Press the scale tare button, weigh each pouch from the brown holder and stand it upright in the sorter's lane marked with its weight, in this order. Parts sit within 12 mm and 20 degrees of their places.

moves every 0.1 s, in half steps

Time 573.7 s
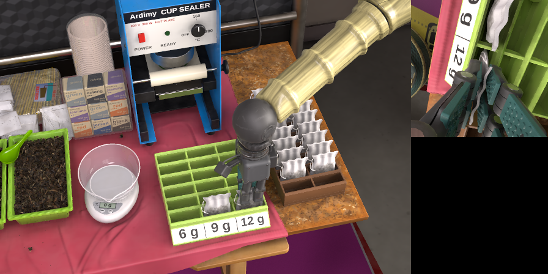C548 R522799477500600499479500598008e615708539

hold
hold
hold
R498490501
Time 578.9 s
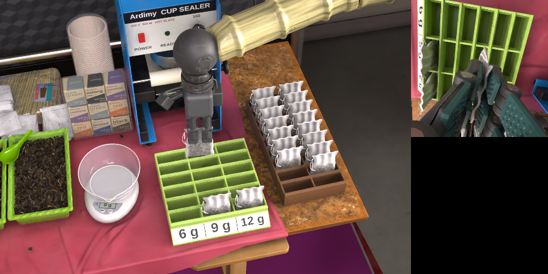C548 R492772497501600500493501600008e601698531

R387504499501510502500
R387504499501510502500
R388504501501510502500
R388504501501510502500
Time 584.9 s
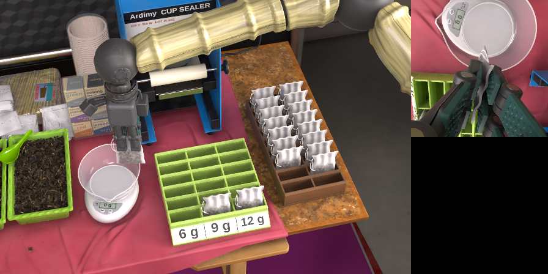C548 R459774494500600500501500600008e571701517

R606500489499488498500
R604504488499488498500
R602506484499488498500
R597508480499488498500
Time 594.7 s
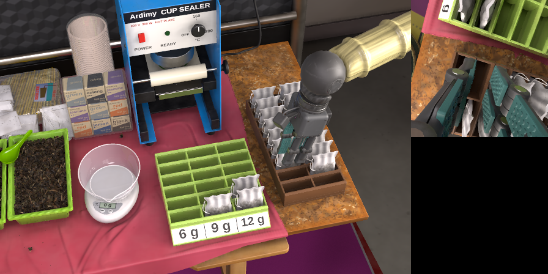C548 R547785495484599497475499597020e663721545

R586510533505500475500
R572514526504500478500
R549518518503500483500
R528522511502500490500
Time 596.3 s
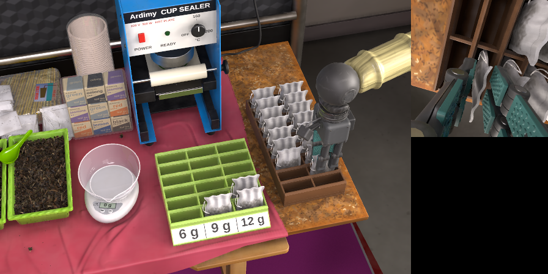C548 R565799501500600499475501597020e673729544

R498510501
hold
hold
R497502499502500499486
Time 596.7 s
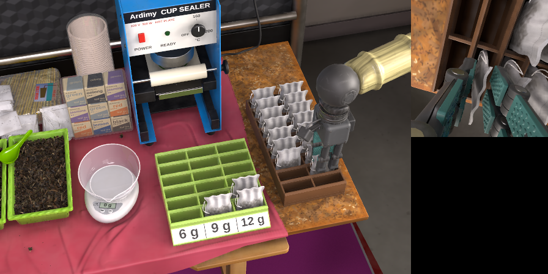C548 R565800502500600500475500597020e673730544

hold
hold
hold
R497500499
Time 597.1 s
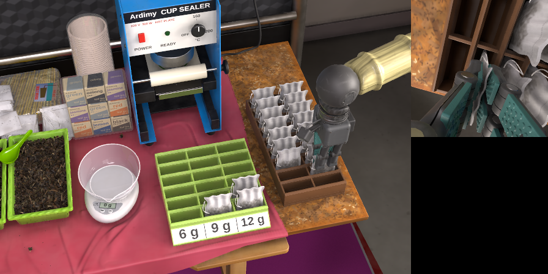C548 R565800501500600500475500597006e672729544

R497482499
R497458499500500500497
R497436499
R497426499
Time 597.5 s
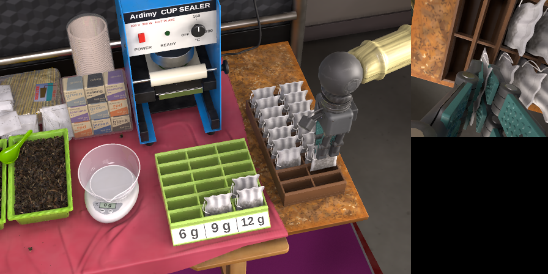C548 R565789502500600500475500597005e673727544

R496428497e530508494
R495436498
R484448499499502498500
R465458498499504498500
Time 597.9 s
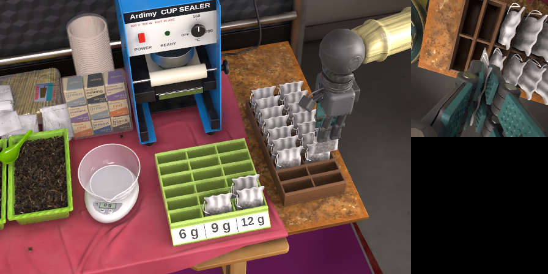C548 R563776501500600500476500597005e672724543

R435472495499504498500
R408482495500506500500
R394494495500508500500
R390500495500510500500
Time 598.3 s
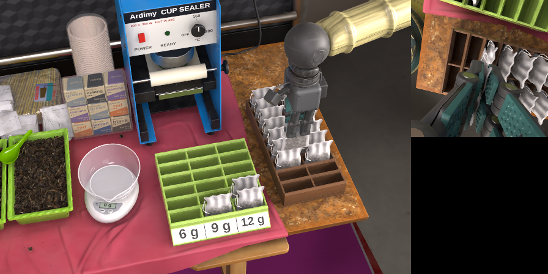C548 R544772500501600499481501598005e655711543

R388502496501508502500e426472495
R385502495501508502500e425478493
R387504494501508502500e426480491
R385504495501508502500
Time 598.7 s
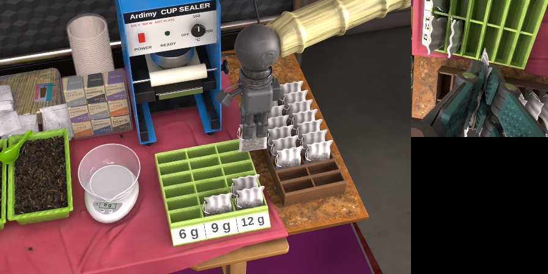C548 R521772500501600500487500599005e632703540

R387504494501508502500
R387504494499510503500
R388504496501510502500
R388504496501508502500
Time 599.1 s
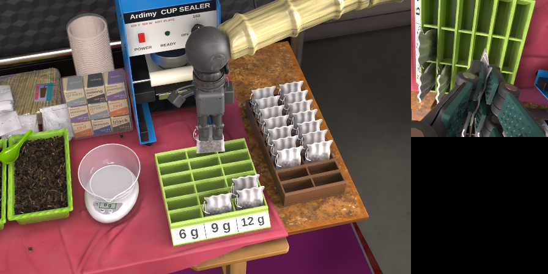C548 R497772499501600500494500600005e609699534

R387504494501508502500
R388504496501508502500
R386504497501508502500e433508474
R388504496501508502500
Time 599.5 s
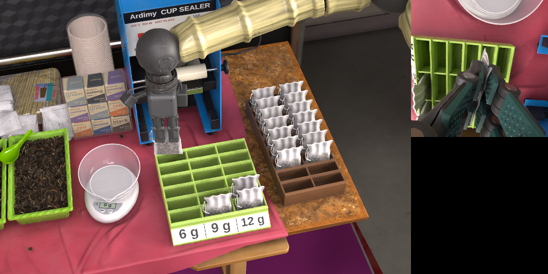C548 R474772498501600500500500600005e588699526

R393504496501508502500
R400504497501508502500
R409508497501508502500
R419514499501506502500
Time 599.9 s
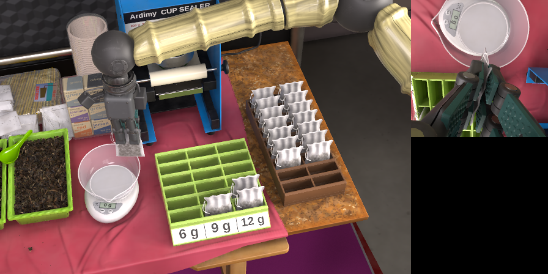C548 R454772497501600499505501600005e570702516

R432522499501504502500
R446528500501504502500
R462532501
R475532504
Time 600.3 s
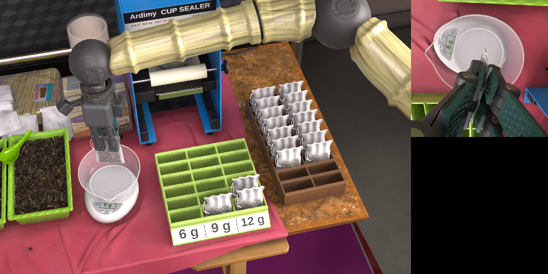C548 R444778496500600499507501600005e560707510

R487528502
R496522502500502500500
hold
hold
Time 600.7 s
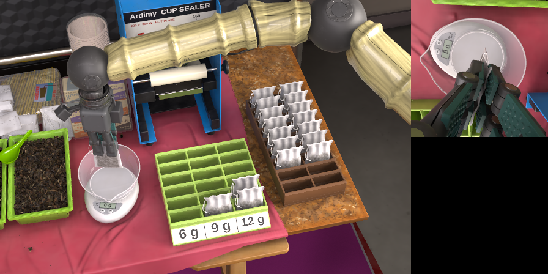C548 R443781497500600500508500600005e559709510

hold
hold
hold
R499504503
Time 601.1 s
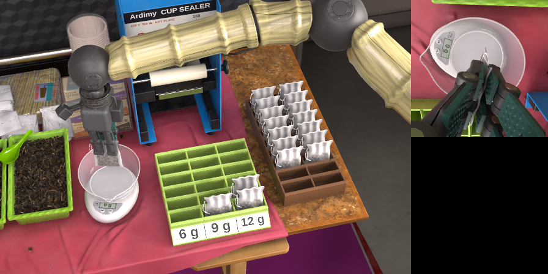C548 R443781497500600500508500600005e560709511

hold
hold
R496504497
hold
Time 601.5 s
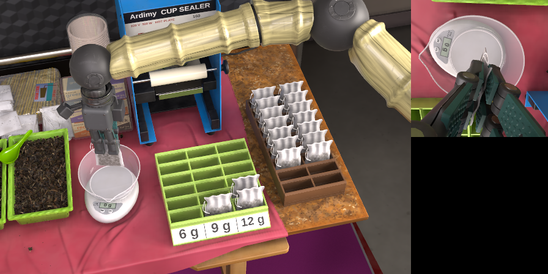C548 R444780497500600499508501600005e559709511

R495508498
R495522498
R493536499
R496546500
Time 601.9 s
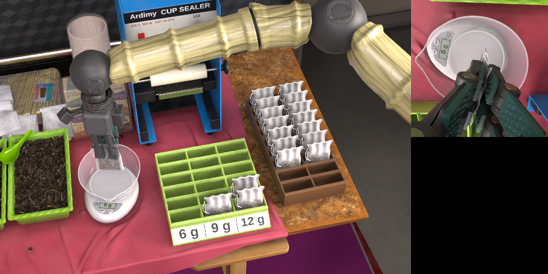C548 R443785497500600500508500600005e558711510

R498546501
R498538501
R498526501
R498516501
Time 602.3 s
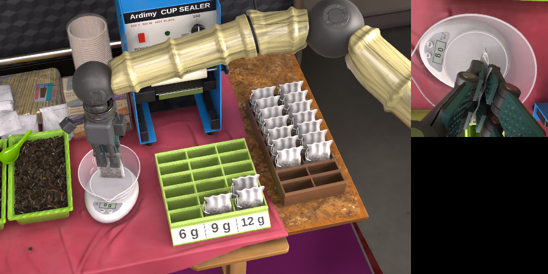C548 R443792497500600499508501600005e558714511

R498510501500500500520
hold
hold
hold
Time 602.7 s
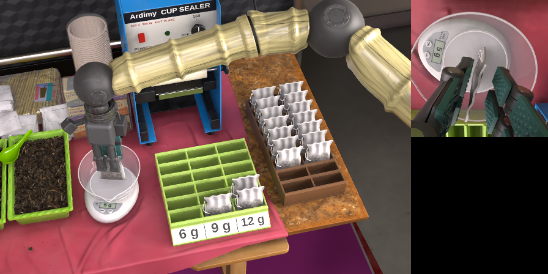C548 R444792497500600499508501600026e558714511

hold
hold
hold
hold
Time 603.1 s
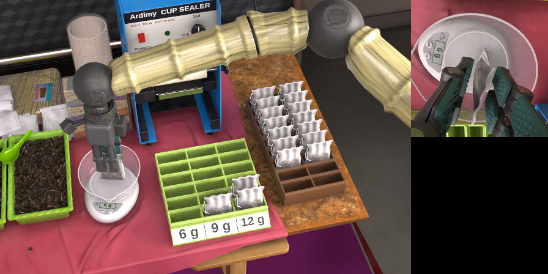C548 R443792497500600499508501600026e558714511

hold
hold
hold
hold
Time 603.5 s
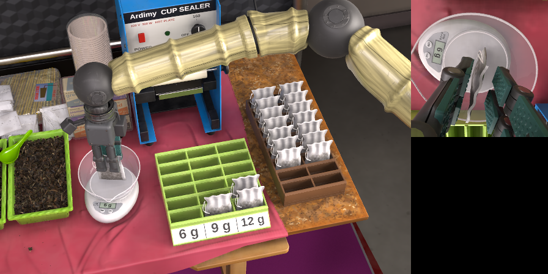C548 R443792497500600499508501600026e558714511

hold
hold
R495504498
hold
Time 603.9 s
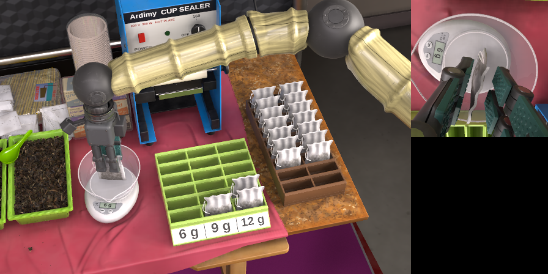C548 R443792497500600499508501600026e557714511

hold
hold
hold
R497504499500500500481
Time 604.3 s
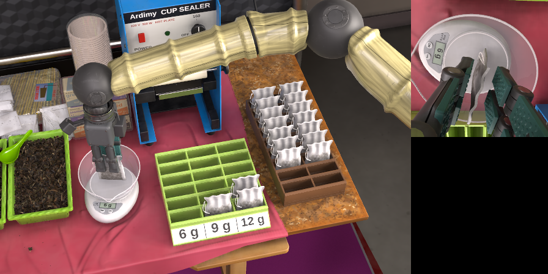C548 R443792497500600499508501600026e557714511

hold
hold
hold
R498496501502500499497
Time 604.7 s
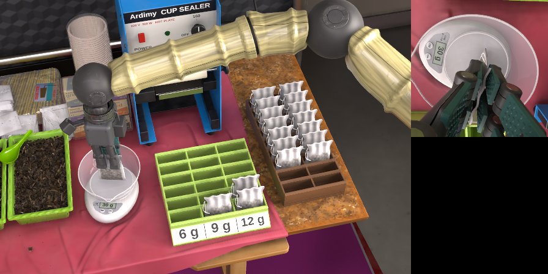C548 R443792497500600499508501600007e557714511

R498480501
R499458498500498500500
R505440493
R520438486500496500500
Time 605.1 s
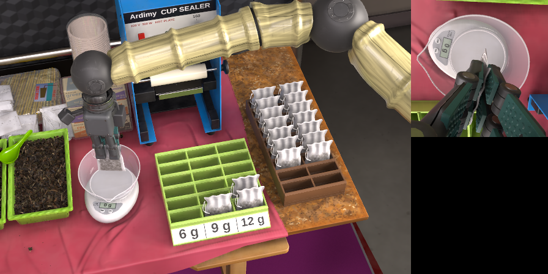C548 R444782496500600500507500600005e559710511

R538448474500492500500
R554464466499488498500
R570482456499486498500
R579496449499484498500
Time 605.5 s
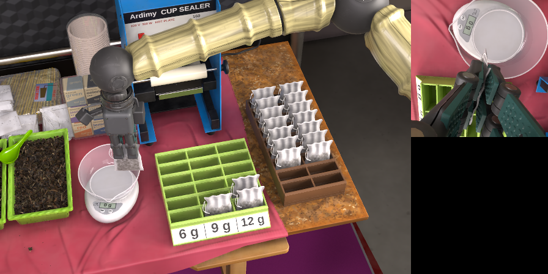C548 R457775488500600500498500600005e568702515

R584502444499484498500
R582504445499484498500
R577506443499484498500
R571506446499484498500
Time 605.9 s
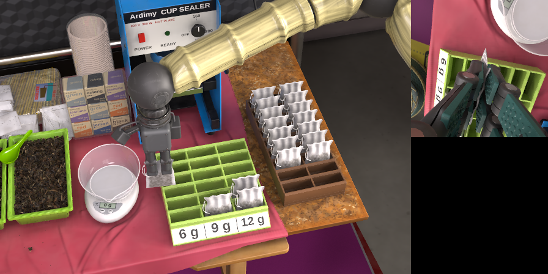C548 R475775476499600500486500599005e580698521

R563504457499486498500
R550504466499490498500
R533506477499492498500
R517506485
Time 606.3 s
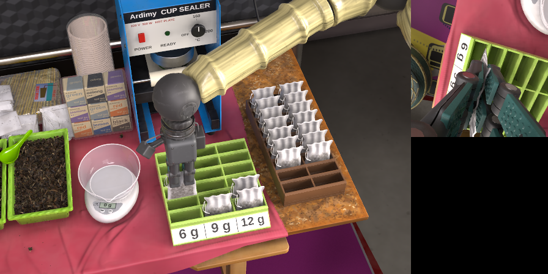C548 R486775470499600500479500598005e586695523

R505504493
hold
hold
hold
R498522501e524512517
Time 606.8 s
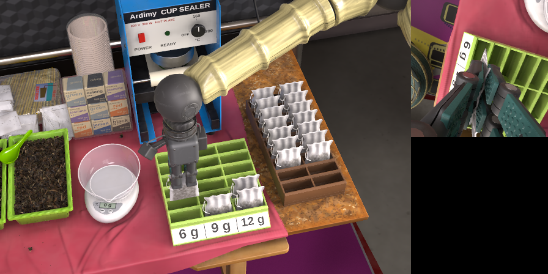C548 R486775469500600500479500598005e587695523

R496540502
R496558502
R496564502
R497564499
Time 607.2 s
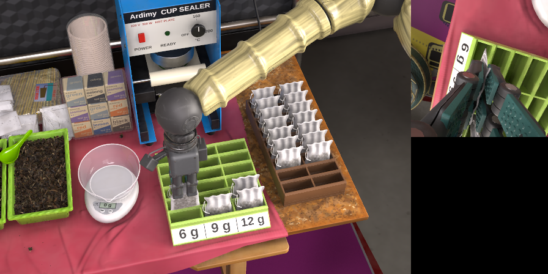C548 R486785469500600500479500598005e585700525

R496558502
R497552499
R497550499
R497540499
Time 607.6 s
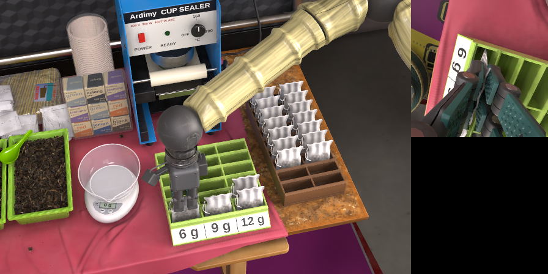C548 R486796469500600500479500598005e582705525

R497528499
R497516499
hold
hold
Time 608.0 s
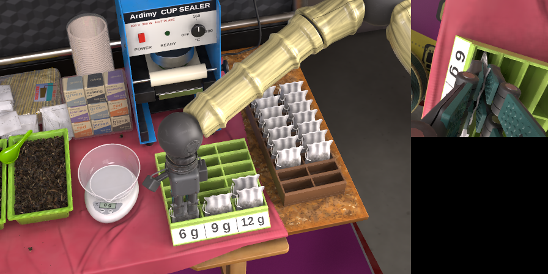C548 R486799469500600500479500598005e582706525

R498504501500500500514
hold
hold
hold
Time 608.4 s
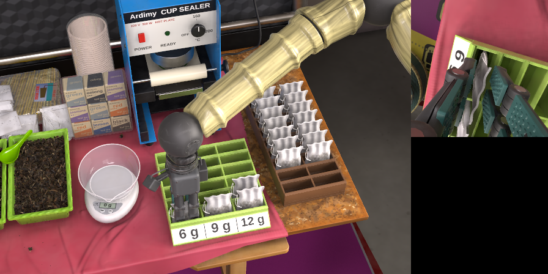C548 R486800469500600500479500598020e582706526

R497500499
R497480499
R498458501
R504446503
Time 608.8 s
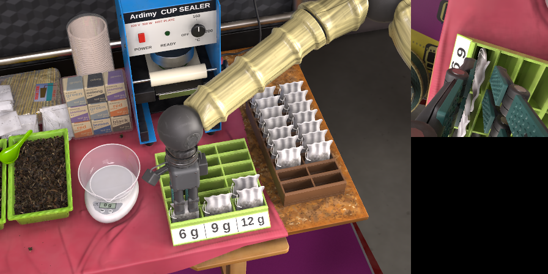C548 R486793470500600500479500598020e583704525

R513448509
R537464524e575488534
R563480540
R581492553499498498500
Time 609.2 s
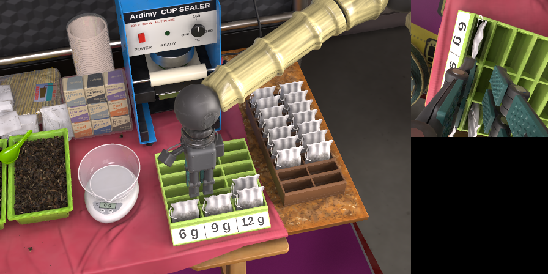C548 R497786476499600500479500598020e593701529

R590500558
R592504557
R594504558502498499500
R595504559
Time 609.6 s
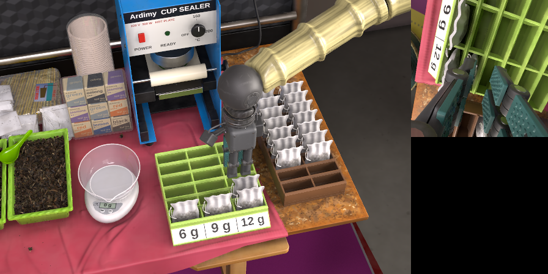C548 R517785488499600500477500597020e616703538

R593504560e647540538
R593504560e649550532
R592506559499498498500
R580510551
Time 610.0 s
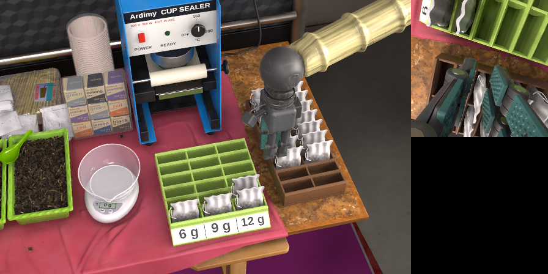C548 R537786501499600499476500597020e642711544

R566516541
R538522526
R515524512
R504518503
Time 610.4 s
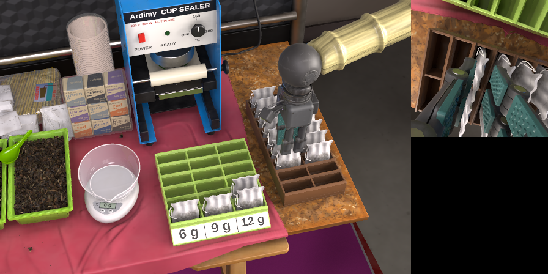C548 R545790505499600499476500597020e654717545

R501508502501500497500
R498502501
hold
hold
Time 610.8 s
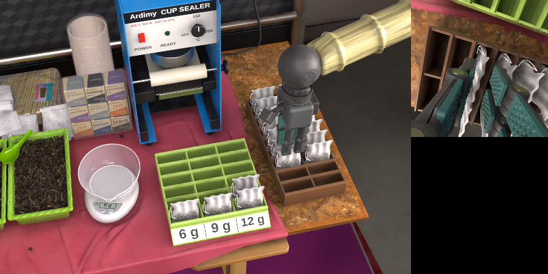C548 R545790505500600500476500597020e654717545

hold
R498516501
R498530501
R498538501
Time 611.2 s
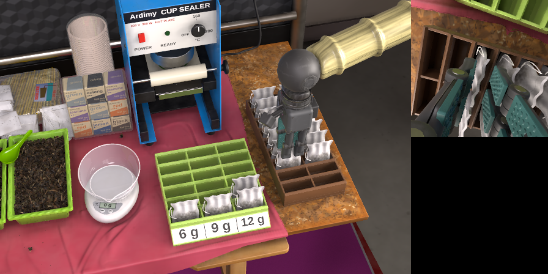C548 R545794506500600500476500597020e653718545

R498540501
R497534499
R497522499
R497512499
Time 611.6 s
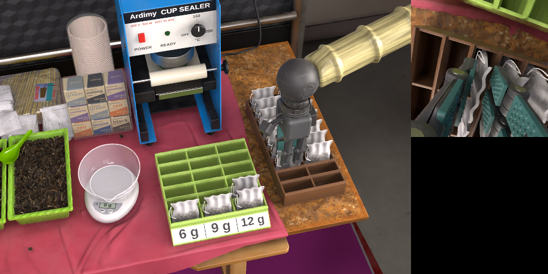C548 R545799506500600500476500597020e652720546

hold
R498506501
R498504501500500500486
R497502499
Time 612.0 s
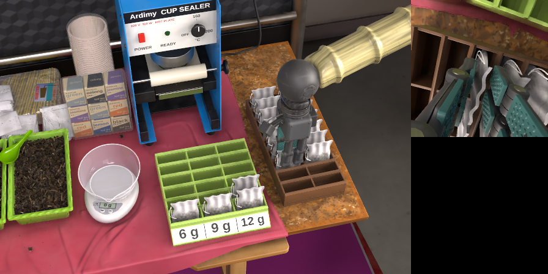C548 R545800506500600500476500597014e653720546

hold
hold
R497500499
R498482501
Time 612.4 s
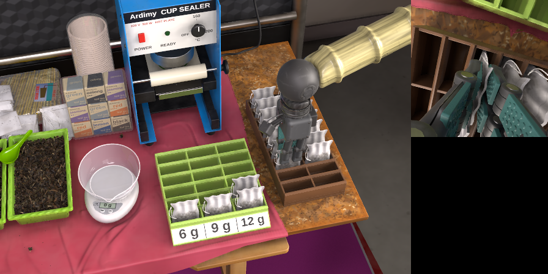C548 R545799506500600500476500597007e653720546

R497460499
R497436499
R497424499e540496495
R497424499
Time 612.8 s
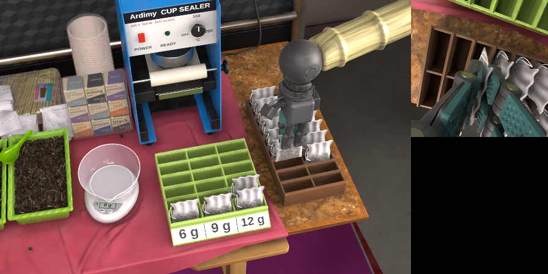C548 R545785506499600500476500597007e655717545

R497434499
R483446497
R464460496501502497500
R436474494501506497500
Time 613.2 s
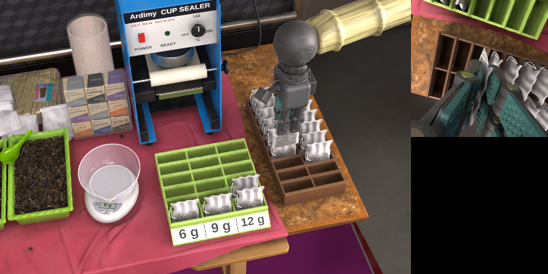C548 R541774505500600500477500597007e652711543

R411484492500508500500
R396494490500510500500
R392500490500510500500e427480490
R390504491501510502500e429488489
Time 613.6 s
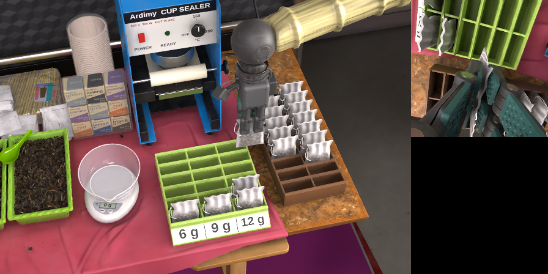C548 R519772503501600500484501599007e631703540

R390504491501510502500
R389502489501510502500
R389502489501508502500
R392504490501508502500
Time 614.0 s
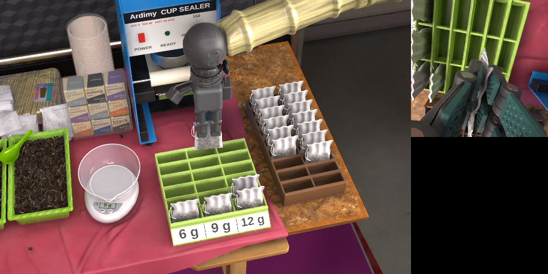C548 R496772501501600500491500600007e609699534

R392504490499510503500
R390504491501510502500
R390504491501510502500
R390506491501510502500
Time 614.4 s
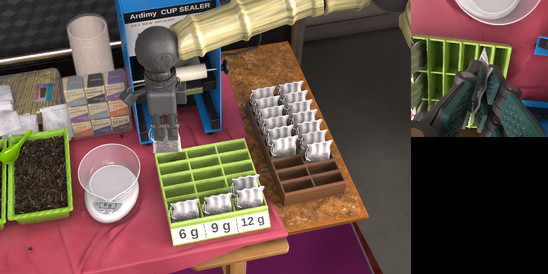C548 R473772499501600500498500600007e588699526

R391504493501510502500
R397506492501510502500
R402510492501510502500
R414518494501508502500
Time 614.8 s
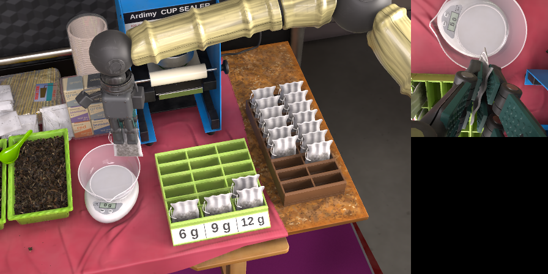C548 R452773497501600499505501600007e569702515

R428526496501506502500
R452534498501504502500
R469536500
R486532503501502502500
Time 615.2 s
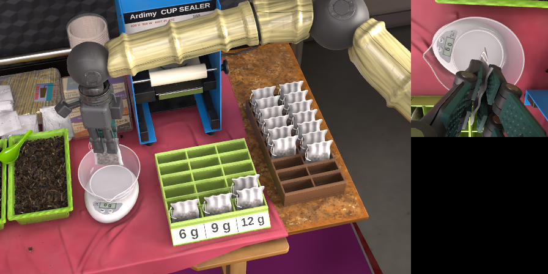C548 R443779497500600500508500600007e559707509

R495522503
R501512502
hold
hold
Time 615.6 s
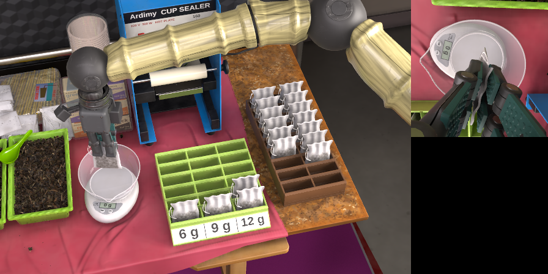C548 R442781496500600500508500600007e560708510

hold
hold
R501502502
R501502502
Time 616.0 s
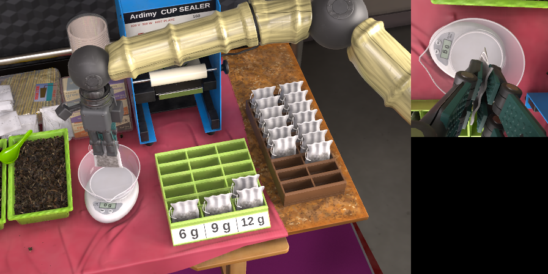C548 R443781497500600500508500600007e561707511

R503502501
hold
hold
hold
